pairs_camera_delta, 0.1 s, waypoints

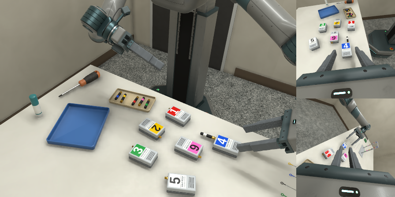R 36 -107 872, 81 58 -1, -4 3 -100, 24. L 294 119 817, -68 26 68, 46 -58 68, 75. Camera 702, 0 -76 -65

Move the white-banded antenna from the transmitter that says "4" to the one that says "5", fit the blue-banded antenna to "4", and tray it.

R: position x=+26 y=+27 z=-18 rotation rx=+3.7 ry=+10.0 rz=+7.8 | L: position x=+0 y=+0 z=+0 rotation rx=+0.3 ry=-0.7 rz=+0.0
